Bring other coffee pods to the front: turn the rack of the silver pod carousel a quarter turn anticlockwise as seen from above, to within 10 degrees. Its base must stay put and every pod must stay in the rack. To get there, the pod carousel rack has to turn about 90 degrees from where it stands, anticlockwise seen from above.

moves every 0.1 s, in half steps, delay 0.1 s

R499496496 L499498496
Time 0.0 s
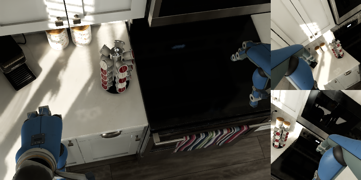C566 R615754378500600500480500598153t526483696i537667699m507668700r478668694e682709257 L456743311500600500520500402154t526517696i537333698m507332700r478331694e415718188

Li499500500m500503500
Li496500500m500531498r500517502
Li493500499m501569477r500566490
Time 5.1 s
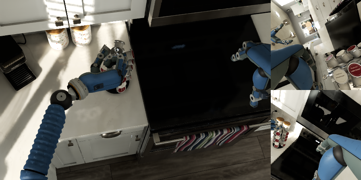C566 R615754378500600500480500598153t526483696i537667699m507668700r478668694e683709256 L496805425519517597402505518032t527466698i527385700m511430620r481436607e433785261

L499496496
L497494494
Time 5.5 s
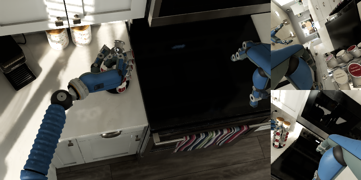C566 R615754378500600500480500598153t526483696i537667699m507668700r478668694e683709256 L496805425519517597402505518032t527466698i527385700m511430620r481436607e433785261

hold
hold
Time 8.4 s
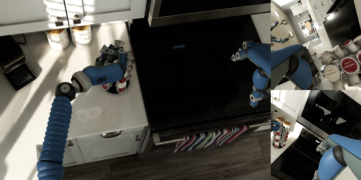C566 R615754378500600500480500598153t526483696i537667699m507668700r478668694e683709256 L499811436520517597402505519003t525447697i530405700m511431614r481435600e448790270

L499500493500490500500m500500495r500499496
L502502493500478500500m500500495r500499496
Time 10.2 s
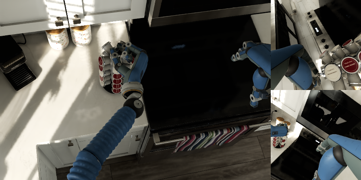C566 R615754378500600500480500598153t526483696i537667699m507668700r478668694e682709257 L500810437434517573427505432002t526445697i529407700m511428601r481431590e469764274

L506506500499460499500
L503506497500470500500
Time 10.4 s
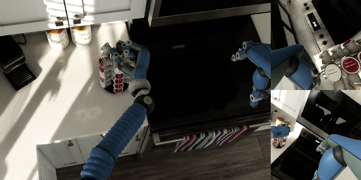C566 R615754378500600500480500598153t526483696i537667699m507668700r478668694e682709257 L500810437424517563437505423002t526445696i530407700m511428601r481431590e480765276

L500506494500480500500
L499506493500488500500t505490498
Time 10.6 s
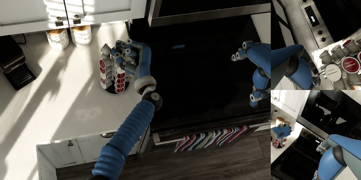C566 R615754378500600500480500598153t526483696i537667699m507668700r478668694e682709257 L500810437419517556444505417002t526445696i530407700m511428601r481431590e488768278

hold
hold
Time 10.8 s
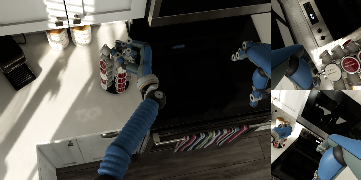C566 R615754378500600500480500598153t526483696i537667699m507668700r478668694e682709257 L500810437416517552448505415001t526444696i529407700m511428601r481431590e492770278

hold
L499508493
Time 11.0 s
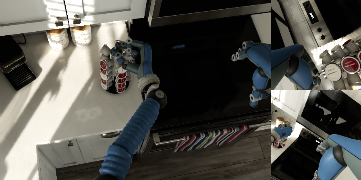C566 R615754378500600500480500598153t526483696i537667699m507668700r478668694e682709256 L500810437416517551449505414001t526444697i529407700m511428601r481431590e492770278

hold
Lt505492498i502512496
L500506492t502496499i501505498
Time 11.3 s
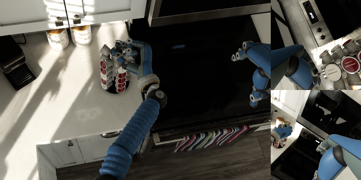C566 R615754378500600500480500598153t526483696i537667699m507668700r478668694e682709256 L500810437416517551449505414001t526444697i529407700m511428601r481431590e493770279

L503504489t500501500i500499500
L503510489499504499500t500502500i500499500
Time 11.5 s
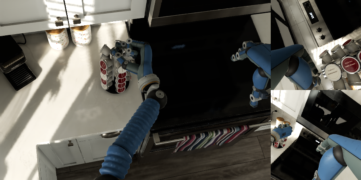C566 R615754378500600500480500598153t526483696i537667699m507668700r478668694e682709256 L500810437416517551449505414002t526444697i529406700m511428601r481431590e493770279

L502516487499510499500t501503500i500498500
L496516487500518500500t501504500i500498499e462506500
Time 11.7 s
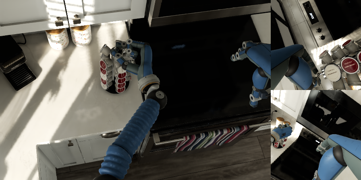C566 R615754378500600500480500598153t526483696i537667699m507668700r478668694e682709256 L501811437416517552448505415005t525446697i529403700m511428601r481431590e492770278

L492512486500526500500t501508500i499493499m500500503r500502505e437496494
L488502487500532500500t501509501i499491500m500502511r500504510e420492487
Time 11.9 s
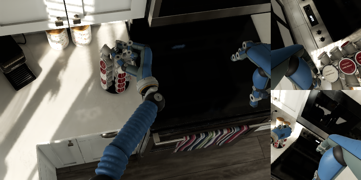C566 R615754378500600500480500598153t526483696i537667699m507668700r478668694e682709256 L501813436419517556444505417009t526449697i529401700m511428601r481431590e489768278

L488498487499538499500t500506501m500501508r500504511
L489498488499538499500t500501500i499498500m500501510r500501509
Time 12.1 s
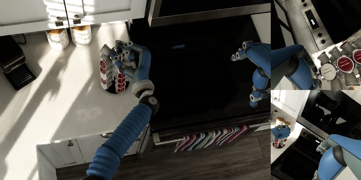C566 R615754378500600500480500598153t526483696i537667699m507668700r478668694e682709256 L501813436424516563437505423018t526456698i528394700m511429608r481435597e482766277

L491498487499534499500t500499500i500501500m500501508r500500506
L493498490499526499500m499501508r500500504
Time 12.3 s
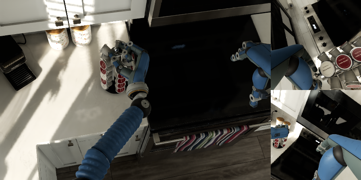C566 R615754378500600500480500598153t526483696i537667699m507668700r478668694e682709256 L501813436431517571429505430019t526456698i528393700m511430613r481435603e473764275

L495498491499518499500m499500504
Li500501500m500499503
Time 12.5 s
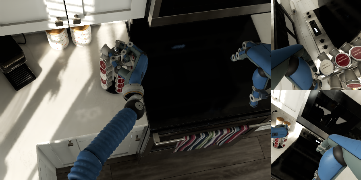C566 R615754378500600500480500598153t526483696i537667699m507668700r478668694e682709256 L501813436437517575424505435018t526456698i528394700m511431618r481436605e467763273

Lr500500501
hold
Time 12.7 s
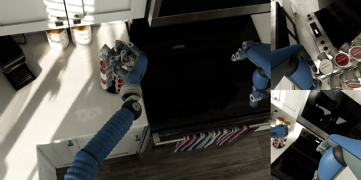C566 R615754378500600500480500598153t526483696i537667699m507668700r478668694e682709256 L501813436439517577422505437018t526456698i528394700m511430619r481436606e465763272

hold
hold
